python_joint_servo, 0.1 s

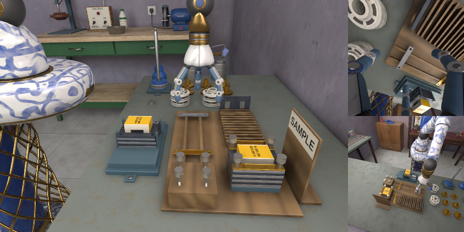R joints -25 47 -21 94 20 43 85, 552 78 86, -1 -3 -100, 0 -100 3, 121, tips 0 -68 146, 59 34 146, -59 34 147. Torso joints 576. Base. Camera 541 -579 355, -9 88 -47, 100 8 -3
arm.servo_j([-0.428, 0.820, -0.360, 1.649, 0.346, 0.751, 1.491])
arm.gripper.move(0.121)
arm.move_thumb(0.000, -0.068, 0.146)
arm.move_index(0.059, 0.034, 0.146)
arm.move_middle(-0.059, 0.034, 0.147)
torso.move(0.576)
base.move(0.000, 0.000, 0.000)

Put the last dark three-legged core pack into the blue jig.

arm.servo_j([-0.371, 0.885, -0.318, 1.458, 0.385, 0.853, 1.484])
arm.move_thumb(0.000, -0.069, 0.146)
arm.move_middle(-0.060, 0.034, 0.147)
